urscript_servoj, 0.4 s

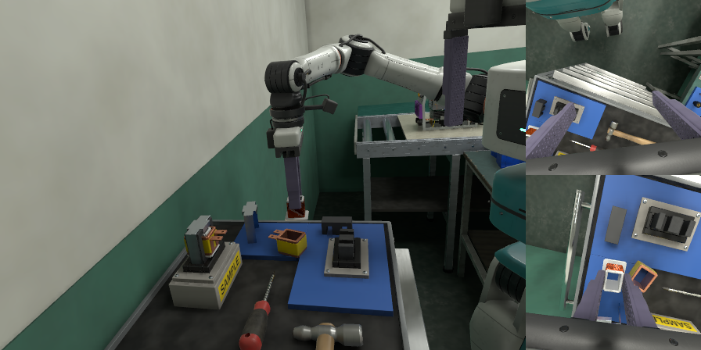R joints 121 38 -116 83 -66 87 -115, 521 -243 90, 1 0 -100, 43 90 0, 29. L joints 150 22 -111 88 -36 99 -121, 362 90 288, 0 0 -100, 0 100 0, 128. Torso joints 379. Base. Camera 755 446 429, -22 -91 -35, -95 28 -12
servoj([2.1053, 0.6586, -2.0236, 1.4474, -1.1533, 1.5229, -2.0140]) # right
rq_move(196) # right
servoj([2.6264, 0.3761, -1.9438, 1.5302, -0.6210, 1.7222, -2.1057]) # left
rq_move(0) # left
set_torso([0.379])
set_base([0.000, 0.000, 0.0000])

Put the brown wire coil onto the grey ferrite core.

servoj([2.1616, 0.5227, -1.9875, 1.5518, -1.0713, 1.4981, -1.7432]) # right
rq_move(208) # right
set_base([0.000, 0.000, -0.0002])
